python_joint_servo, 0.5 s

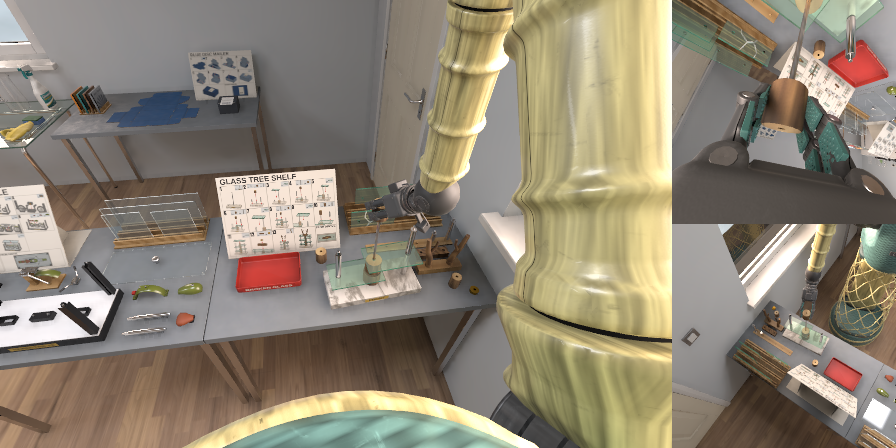R joints 144 9 -20 135 -36 41 12, 643 -377 348, 70 7 -71, -10 100 0, 45. Torso joints 810. Base. Head -23 45. Camera 123 -32 894, 66 -27 -70, -38 -92 0
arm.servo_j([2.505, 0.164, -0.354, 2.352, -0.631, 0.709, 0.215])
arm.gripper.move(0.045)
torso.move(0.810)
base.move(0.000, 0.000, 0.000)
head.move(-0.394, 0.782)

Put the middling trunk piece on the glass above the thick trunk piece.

arm.servo_j([2.260, 0.188, -0.315, 2.289, -0.531, 0.877, 0.131])
arm.gripper.move(0.035)
head.move(-0.392, 0.782)
